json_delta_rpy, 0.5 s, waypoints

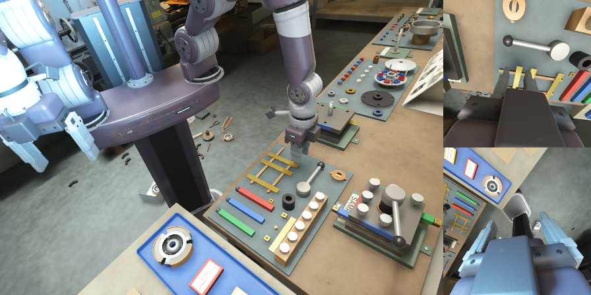R 330 -208 330, 0 0 -100, -34 -94 0, 94. L 381 321 66, -1 0 -100, 36 -93 0, 32. Base. Camera 790 -48 613, -71 23 -67, 45 88 -16

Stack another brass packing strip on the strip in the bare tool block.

{"right": {"position": {"x": -0.4, "y": 0.5, "z": 0.1}, "rotation": {"roll": 0.1, "pitch": 0.1, "yaw": 0.0}}, "left": {"position": {"x": 0.6, "y": -7.3, "z": -8.6}, "rotation": {"roll": -0.1, "pitch": 0.0, "yaw": 0.1}}, "base": {"forward": 0.1, "left": -0.1, "turn_left": 0.0}}
